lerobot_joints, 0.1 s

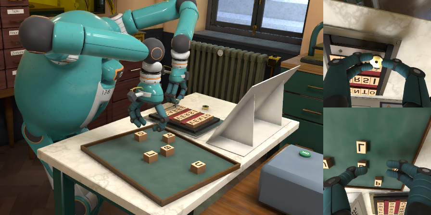R joints 112 100 -90 119 -78 80 65, 418 -355 84, 0 0 -100, -92 39 0, 38, tips 0 -28 129, 12 26 131, -12 26 131. L joints 130 44 -102 110 -74 66 159, 418 24 44, 0 1 -100, 29 96 1, 15, tips 0 17 129, 12 -16 131, -12 -15 130. Torso joints 419. Base. Camera 705 -1323 523, -23 91 -34, 96 27 6
{"right_j1.pos": 112.2, "right_j2.pos": 99.9, "right_j3.pos": -89.9, "right_j4.pos": 119.1, "right_j5.pos": -77.6, "right_j6.pos": 80.2, "right_j7.pos": 64.9, "right_grip.pos": 30, "right_thumb_x.pos": 0.0, "right_thumb_y.pos": -28.4, "right_thumb_z.pos": 129.1, "right_index_x.pos": 11.5, "right_index_y.pos": 26.5, "right_index_z.pos": 131.0, "right_middle_x.pos": -11.5, "right_middle_y.pos": 26.5, "right_middle_z.pos": 131.1, "left_j1.pos": 130.1, "left_j2.pos": 44.2, "left_j3.pos": -102.4, "left_j4.pos": 109.9, "left_j5.pos": -73.7, "left_j6.pos": 66.0, "left_j7.pos": 158.8, "left_grip.pos": 12, "left_thumb_x.pos": 0.0, "left_thumb_y.pos": 16.7, "left_thumb_z.pos": 128.8, "left_index_x.pos": 11.5, "left_index_y.pos": -15.7, "left_index_z.pos": 130.9, "left_middle_x.pos": -11.5, "left_middle_y.pos": -14.6, "left_middle_z.pos": 130.5, "t1.pos": 418.6, "forward.pos": 0.0, "left.pos": 0.0, "turn_left.pos": 0.0}

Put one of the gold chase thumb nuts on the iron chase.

{"right_j1.pos": 112.2, "right_j2.pos": 99.9, "right_j3.pos": -90.0, "right_j4.pos": 119.1, "right_j5.pos": -77.6, "right_j6.pos": 80.2, "right_j7.pos": 64.9, "right_grip.pos": 30, "right_thumb_x.pos": 0.0, "right_thumb_y.pos": -28.3, "right_thumb_z.pos": 129.1, "right_index_x.pos": 11.5, "right_index_y.pos": 26.5, "right_index_z.pos": 131.1, "right_middle_x.pos": -11.5, "right_middle_y.pos": 26.6, "right_middle_z.pos": 131.1, "left_j1.pos": 130.2, "left_j2.pos": 44.1, "left_j3.pos": -102.4, "left_j4.pos": 109.8, "left_j5.pos": -73.6, "left_j6.pos": 65.6, "left_j7.pos": 159.7, "left_grip.pos": 0, "left_thumb_x.pos": 0.0, "left_thumb_y.pos": 10.2, "left_thumb_z.pos": 125.9, "left_index_x.pos": 11.5, "left_index_y.pos": -7.7, "left_index_z.pos": 126.8, "left_middle_x.pos": -11.5, "left_middle_y.pos": -8.8, "left_middle_z.pos": 127.5, "t1.pos": 418.7, "forward.pos": 0.0, "left.pos": 0.1, "turn_left.pos": 0.0}
